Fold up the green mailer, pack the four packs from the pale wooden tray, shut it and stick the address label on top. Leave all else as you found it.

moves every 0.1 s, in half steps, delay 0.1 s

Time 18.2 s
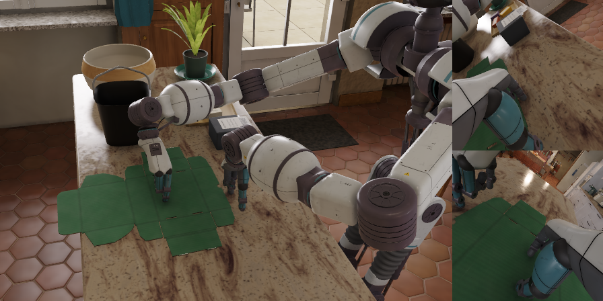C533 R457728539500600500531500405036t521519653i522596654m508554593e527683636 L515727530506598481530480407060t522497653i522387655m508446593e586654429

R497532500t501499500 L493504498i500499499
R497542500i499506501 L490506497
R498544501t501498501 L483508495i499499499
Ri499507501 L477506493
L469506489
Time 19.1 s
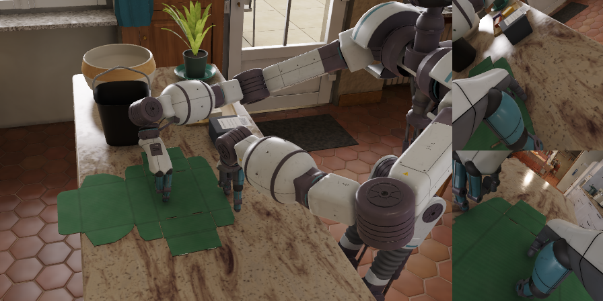C533 R457728539499600500531500405036t520518654i521596654m508554593e527683635 L511727530506598482529481406060t522497653i523387654m508446593e585655431

Ri500510501 L481480492
Ri500511501 L479470493i496499500
Ri499511501 L477466493i495499499
Rt503497500 L473466491i494499499e494472499
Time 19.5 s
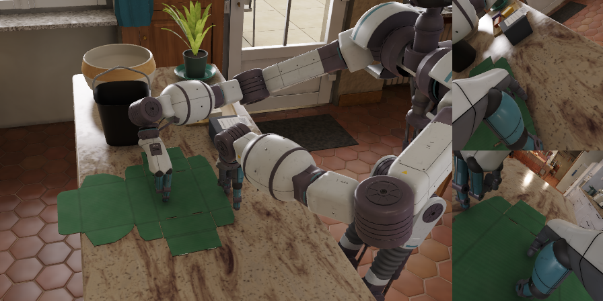C533 R457728539499600499531499405036t521518653i522596655m508554593e527683635 L511724529506598481528480406060t522497653i524387656m508446593e584654431

Ri499512500 L470466488
L467466488i493499499
L469472489498494504500i492499498
Ri499513500 L492482496496496514500i492499498
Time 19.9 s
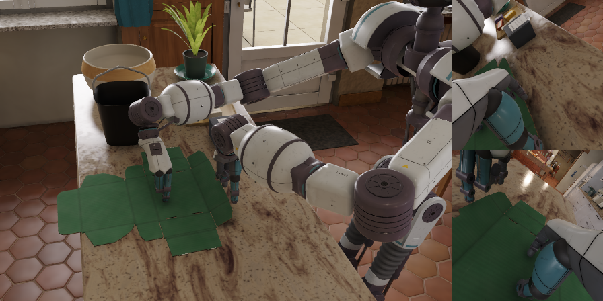C533 R457728539499600499531499405036t521519653i522596654m508554593e527683635 L509718529506598481528480406060t522497653i524387656m508446593e583649431

Rt503496501 L521496504491500525500i492499498
L544522511491502530500i499500500
Ri498513500 L545542515490504533500i502501500
Ri498514500 L522556508491506527500e520522487
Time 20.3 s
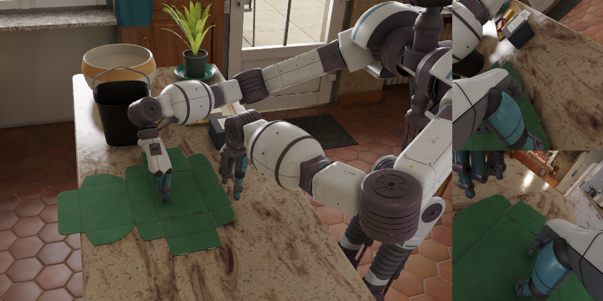C533 R457728539500600499532499405036t522519653i522597654m508554593e527683635 L512717529492597476530479407061t522497653i519386654m508446593e587648427

Rt502496501 L493552501493506521500
L470522491496502511500
Ri498515500 L459490487
Rt502495501 L451466483
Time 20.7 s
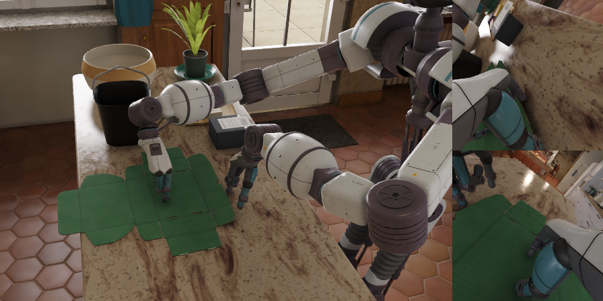C533 R457728539499600499532500405036t522519653i522597654m508554593e527683635 L513725530477593472530479407060t522497653i521387654m508446593e589652426

Ri497515500 L445464479
Rt503494501 L435472475i497499500
Rt503498501i500507501 L428484473499496498500
Rt502504500i501497500m500500499 L425494470500492490500i496499501e474484518
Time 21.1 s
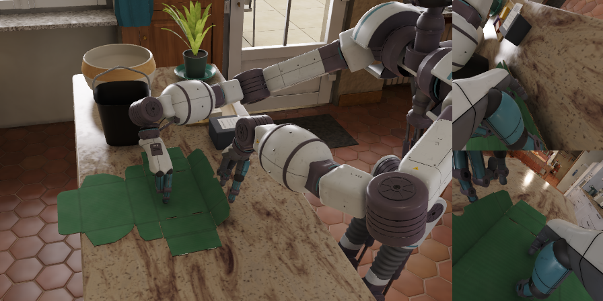C533 R457728539499600499531500405039t520518653i520602654m508554593e527683635 L506717528476593473528480406060t522497653i525387655m508446593e587648426

Rt501509499i501491500m500500496 L432494475504492482500i495500500e470484524
Rt501514498i502485498 L436500474505492478500i495501500e470494526
Rt501515498i502484499m500500496 L438516473507492479500e471506528
Ri502485499m500500496 L442534475504494486500i496503500
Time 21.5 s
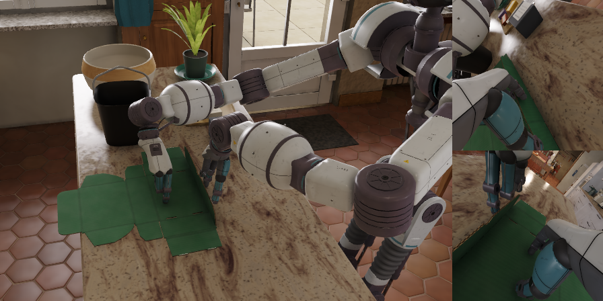C533 R457728539499600499532500405040t521517653i521601654m508554590e527683635 L494715523487596475529479406062t522497653i522385655m508446593e582646431

Rt501511499i501489499m500500496 L449544477i497504500
Rt501505500i501492500m500500496 L468536485i498505500
Rt501501500i501494500m500500496
Rt501499501i501496501m501500496
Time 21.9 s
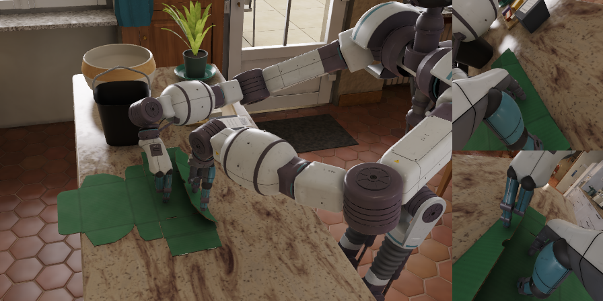C533 R457728538499600499531499405032t521524652i521597654m508554585e527683635 L487719521492597478528481406061t522497653i522385655m508446593e579649435

Rt501498501i501497501m500500499 Li497505500
Rt501497501i501498500m500500502 L487518490i496505500
Ri501499500m500500504 L500500497
Rt501496501m500500505 L517480505
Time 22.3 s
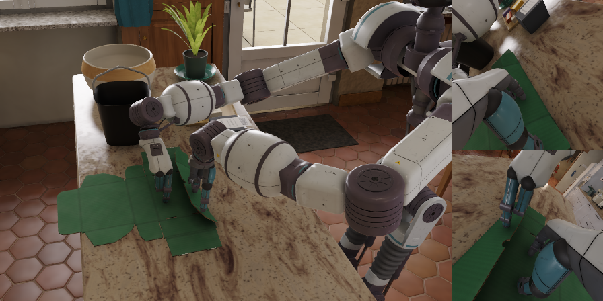C533 R457728538499600499531499405032t521523652i521597654m509554583e527683635 L487720521491597479528482406061t522497653i521385655m508446593e579650435

Ri500499501m500500504 L530474512494496502500i498505500
Rt500496501m500500504 L536482517494498505500e514476482
Ri499500500 L534496517495498504500i500501500
R497540505m500500502 L525502516
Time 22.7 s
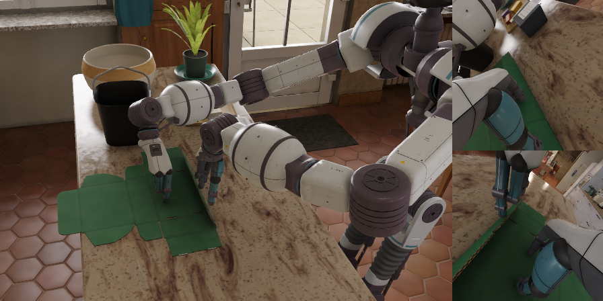C533 R457728538500600499531499405032t522523653i522597654m509554588e527683635 L494715523490597476530480407059t522497653i519390655m508446593e581646431

R497520502t500495501i500501500m500500502 L520510512500500503500i500499500
R500494500t500493501i500502501m500500503 L516512508499502506500i501498500
R500462500i500503501m500500503 L515510506498502504500
R499428498t500498500i501500500 L517508505i501498500
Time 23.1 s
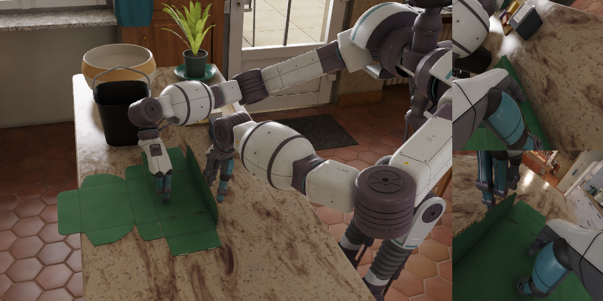C533 R457728538500600500531500405035t521520653i521598654m509554591e527683636 L499716525487596475530480407059t522497653i520390655m508446593e583646429

R490410500502506499500t500497500i500502500 L521512507i501497499
R479420499504514499500t500494500i500506500 L523516507i501498500
R456448496509524498500t500490500i500509500e478454482 L521486507
R437472494512532499500 L514454504502496499500t500499500i500504500
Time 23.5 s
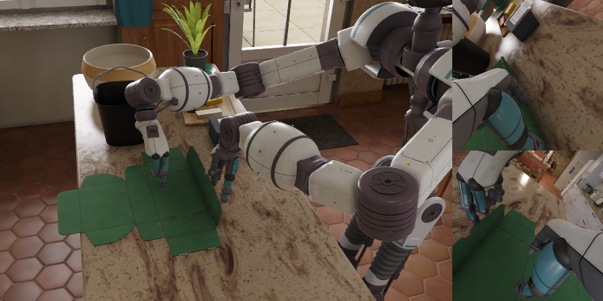C533 R455710538499600501527501404042t521515654i521601655m509554593e524676636 L503716526485595474530479407060t522497653i521387654m508446593e585646428

R427482494513536497500 L503452508504484502500t500495500i500507500
R429486495513536497500 L499478511508472504500t500492500i500510500e503492495
R429486495513536500500 L493494513511466507500t500490500i500510500
R427482494513536500500 L489500511512464509500t500489500i500511500
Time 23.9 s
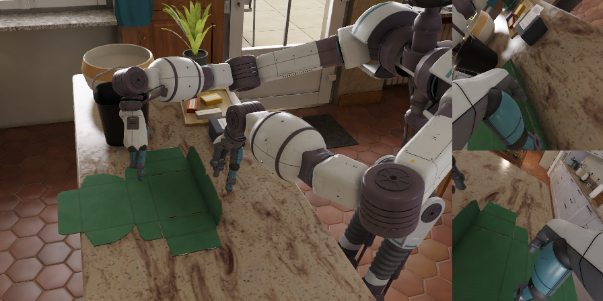C533 R441703538503600509503509400053t521508654i522608655m509554593e519666628 L504707528487596475540482410053t522493653i521393655m508446593e586643427

R425480495513538500500 L490506513512464509500t499490500i500511500
R427482494514538502500 L490506513511464507500t500490500i501511500
R428484493514536502500 L493506513511464507500t500491500i501511500
R429484495513534500500 L490504513512464509500t500491500i500505500
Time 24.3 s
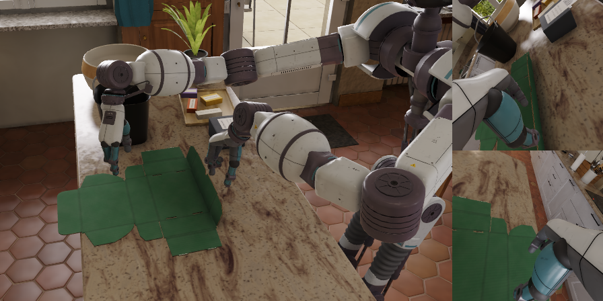C533 R426697537507598517477518404053t521508654i522608655m509554593e515655616 L502707531487597479563491423034t521481653i522407655m508446593e586646427

R441486496511528501500 L491504512512464509500t500490500i500504500e501524507
R458492495510522503500 L491504512512464509500t500498499i500504499m500500499
R478498497 L491504512509464508500t501489497i502515497m500500497
L491506515509464508500t500499500i500502500m500499500
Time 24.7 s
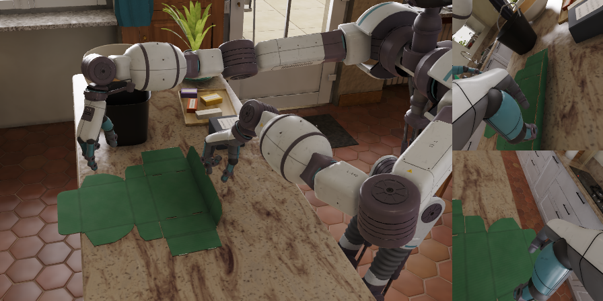C533 R414693536512597522458525413053t521508654i522608655m509554593e514642599 L499706533487598484581501442020t521470653i522414654m508446593e586651428

L491502517510464510500t500497500i500501500m500500501
L490502516512462509500t501489498i501507498m500500498
L491502512511462507500t500501501i500497501m500500501e486528524
L491502512509464508500e483526526
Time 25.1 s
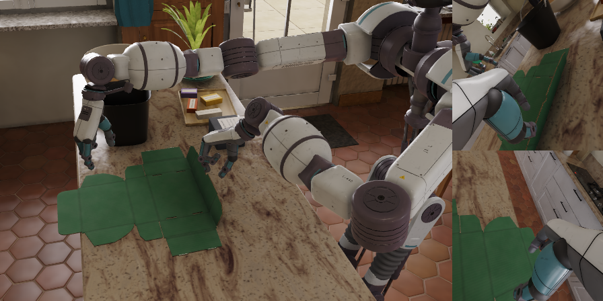C533 R413693537512597523457526414053t521508654i522608655m509554593e514641598 L497707537486598488595510469007t522462652i524424653m509446591e584660433

L493502513509464508500i499492502e482528529
L493504513509464508500e482532532
L491502515509464508500t500501500e479530535
L491502515509464508500e479530537
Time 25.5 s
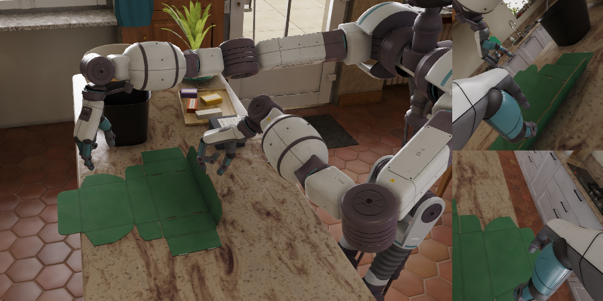C533 R413693536511597523457526414053t521508654i522608655m509554593e514641598 L496707539483598491598516492017t522468654i523416655m509445593e581664438

L491502515509464508500e478530540
L491500512509464508500e479528542
L493502511508470507500
L495504509505478503500
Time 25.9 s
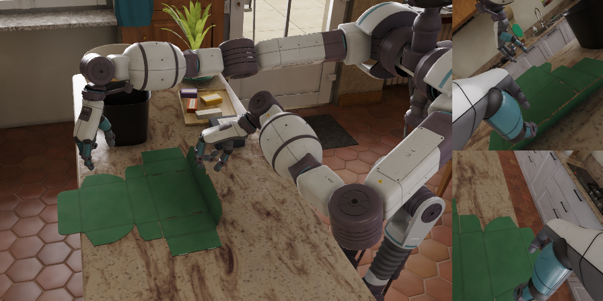C533 R413693536512597523457526414053t521508654i522608655m509554593e514641598 L494706542480598493596521519017t521468653i523416655m509445593e577670445

L497504505501488502500
hold
hold
L502502499500500500500
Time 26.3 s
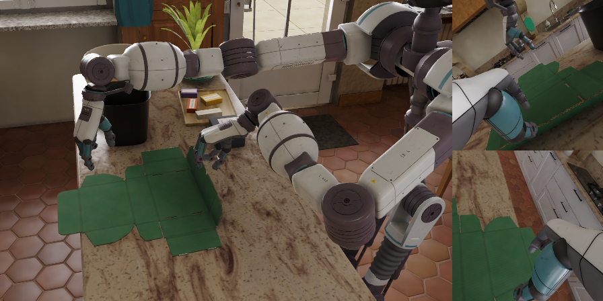C533 R413693536512597523457526414053t521508654i522608655m509554593e514641598 L493707543479598493593522530017t522468653i523416655m509445593e575672450

hold
hold
R500504500
L500502500
hold
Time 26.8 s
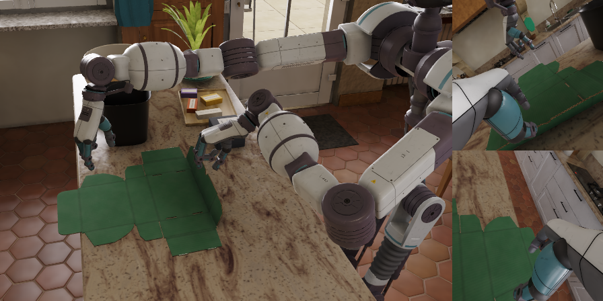C533 R413694536512597523457526414053t521508654i522608655m509554593e514641598 L493707543479597493593522530017t521468653i523416655m509445593e575673449

hold
L500502500
R501502502
L501516502t500499500i500501500
L503540500500500503500
